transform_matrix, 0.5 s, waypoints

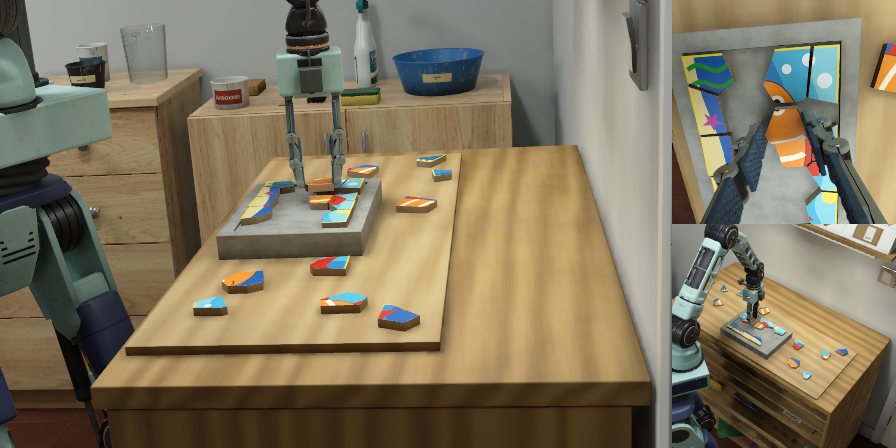R 411 289 89, 0 0 -100, 75 66 0, 41. Base. Camera 1460 -954 491, -61 74 -29, 78 62 -7
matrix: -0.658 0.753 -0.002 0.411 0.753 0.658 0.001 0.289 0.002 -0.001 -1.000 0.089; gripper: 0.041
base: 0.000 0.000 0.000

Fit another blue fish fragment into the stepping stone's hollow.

matrix: -0.659 0.753 -0.002 0.411 0.753 0.659 0.001 0.289 0.002 -0.001 -1.000 0.071; gripper: 0.031
